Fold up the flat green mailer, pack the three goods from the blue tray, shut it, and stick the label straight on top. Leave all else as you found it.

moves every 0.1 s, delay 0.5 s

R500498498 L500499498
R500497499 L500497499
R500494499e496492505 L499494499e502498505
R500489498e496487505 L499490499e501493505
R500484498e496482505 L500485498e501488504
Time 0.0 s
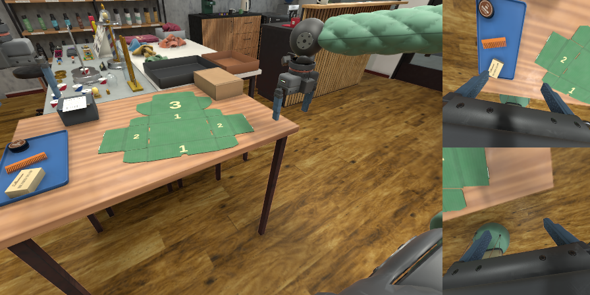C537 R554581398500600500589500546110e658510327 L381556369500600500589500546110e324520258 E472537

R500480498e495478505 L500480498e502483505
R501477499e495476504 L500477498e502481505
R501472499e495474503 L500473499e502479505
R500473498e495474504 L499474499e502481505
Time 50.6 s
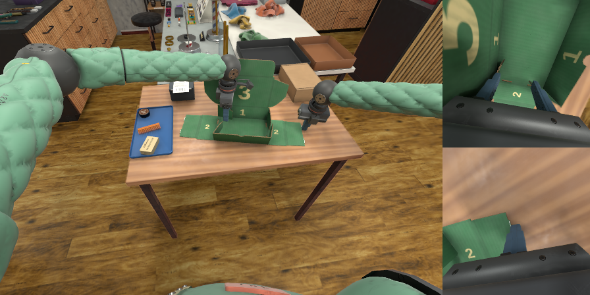C550 R591668415498599515599505484000e667565317 L505652421499600503487502401065e398565358 E495550

R486476501515503509510e508498488
R485480501515504509500
R485483501516504510525
R487487501515505510500
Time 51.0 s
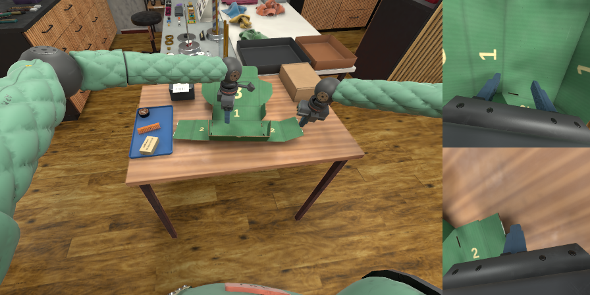C550 R586662415489597522598515484000e669564313 L506654419500600500485500401065e399566357 E495550

R486487500515505510510
R483488500514505510500
R479490501512505510503
R474496502509504509500
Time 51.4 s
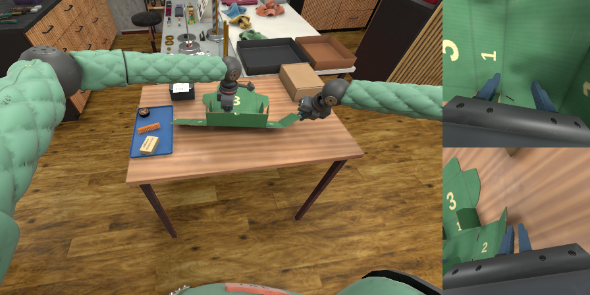C550 R581652416478587543594531484019e674563305 L506653420501600500485500401065e399566358 E495550

R469501503506502507500
R474506503502501499500e485511524
R483509502499500490500
R489509501498500484500
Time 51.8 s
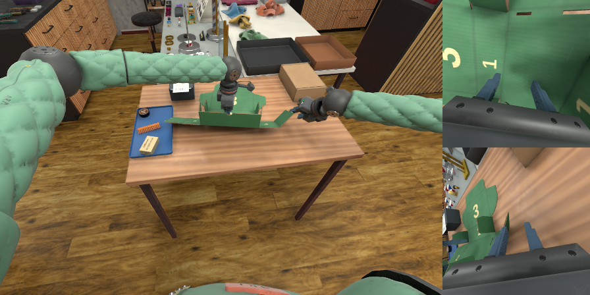C550 R575648417470573562587547486038e677566299 L506653420501600500485500401065e399566358 E495550

R493510499497500482500 L499499498500500500503
R496509499497500481500 L499498498
R498511500497500480500
R502511499497501480500
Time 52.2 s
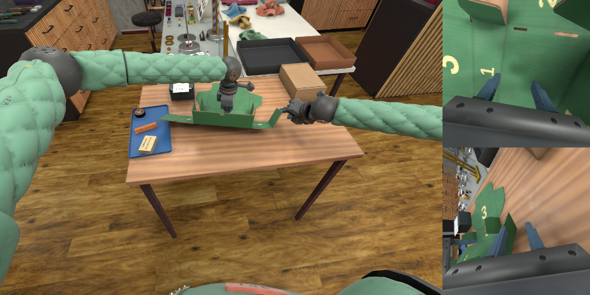C550 R565649419470567567585551486038e674572303 L506654420501600500485500401065e399566358 E495550

R504509498497501481506e481500525
R507508497497500481500e481498524
R510507497497500480500e481499523
R510506497497500481500e481500522
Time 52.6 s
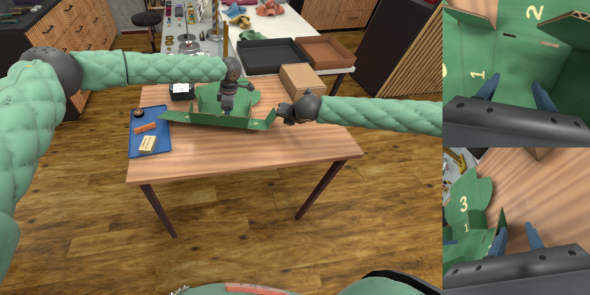C550 R562655419491576564596524485038e666573316 L506654419500600500485500401068e399566358 E495550

R508505497496501481500
R506503498497501481500
R503503498497500481500
R502504499498500486500
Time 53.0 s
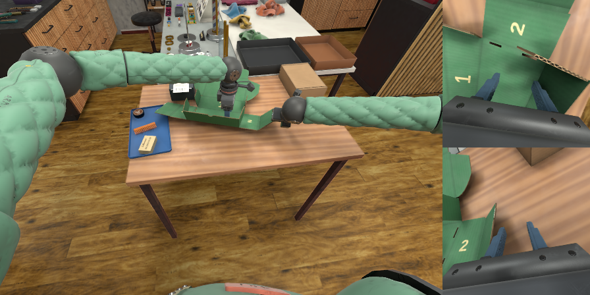C550 R565659418510579561599500485044e662572322 L506654419500600500485500401068e399566358 E495550

R500504499499500492495
R500503498
R499502498
R499501499
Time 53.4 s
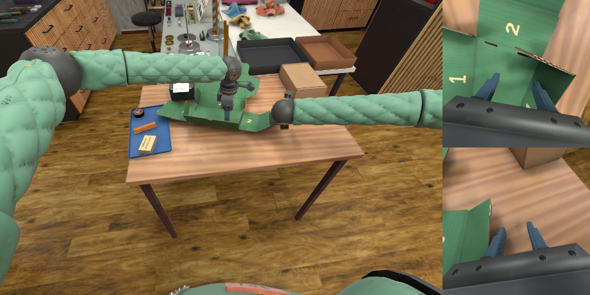C550 R568661418531576557595472485044e655571330 L506653419500600500485500401068e399566358 E495550

R499502499
R499503499
R499505499e493502506
R500505499e492504506
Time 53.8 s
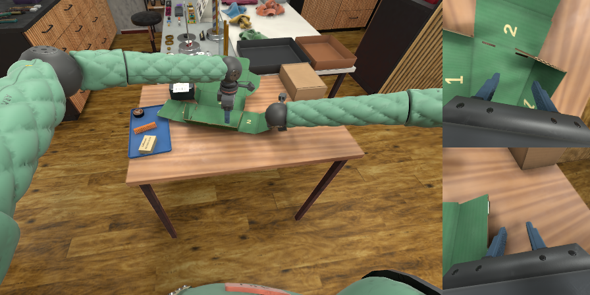C550 R569663417539573556592463486039e651573334 L506653419500600500485500401068e399566358 E495550

R500507499e493506505
hold
hold
hold
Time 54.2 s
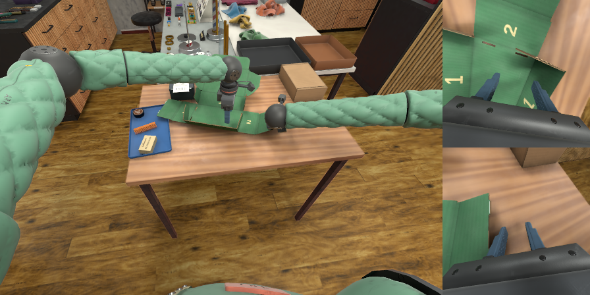C550 R569664418539573556592463486038e651573334 L506653419500600500485500401068e399566358 E495550

R501507499
R506503498 L495499503
R515494497 L488500509
R526489495496501502493 L479501517500501500504
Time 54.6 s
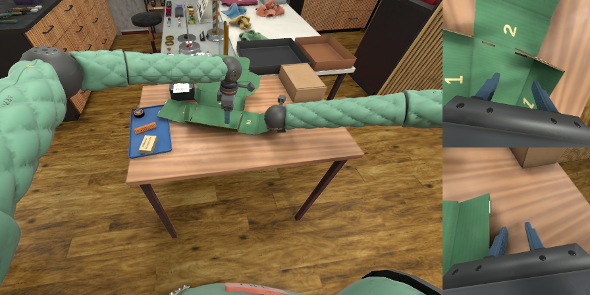C550 R569665418538572557592463485036e651573335 L506654420500600500485500401068e400566359 E495550

R532486495493501508500 L471501523500503500500
R531489494491501513486e526487473 L466501527501503500506
R528492494490501515500 L463502528501503500500
R525495495489501516493 L462503530500503500500e499507498
R524497496489501516500 L463504531500503500500e505507501
